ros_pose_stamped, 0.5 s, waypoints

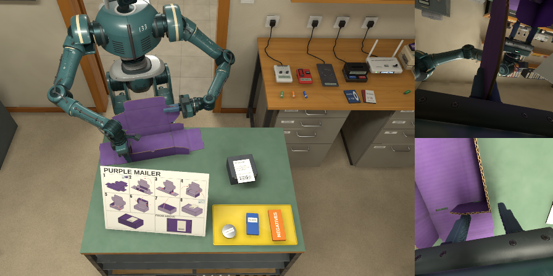R 535 -110 932, 2 14 -99, 100 0 2, 53. L 408 99 1060, -1 -100 0, 100 -1 2, 2. Base. Camera 1459 14 2269, -57 16 -81, 24 97 2
right_pose: {position: {x: 0.5355, y: -0.1101, z: 0.9323}, orientation: {x: -0.706, y: -0.705, z: -0.057, w: 0.045}}
right_gripper: {position: 0.0526}
left_pose: {position: {x: 0.4079, y: 0.0985, z: 1.0605}, orientation: {x: 0.507, y: 0.492, z: -0.499, w: 0.501}}
left_gripper: {position: 0.0025}
base: {forward: 0.0000, left: 0.0000, turn_left: 0.000}

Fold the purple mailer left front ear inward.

right_pose: {position: {x: 0.5449, y: -0.0697, z: 0.9309}, orientation: {x: -0.706, y: -0.705, z: -0.054, w: 0.049}}
right_gripper: {position: 0.0111}
left_pose: {position: {x: 0.4079, y: 0.0977, z: 1.0512}, orientation: {x: 0.505, y: 0.490, z: -0.500, w: 0.506}}
left_gripper: {position: 0.0000}
base: {forward: 0.0001, left: 0.0001, turn_left: 0.000}
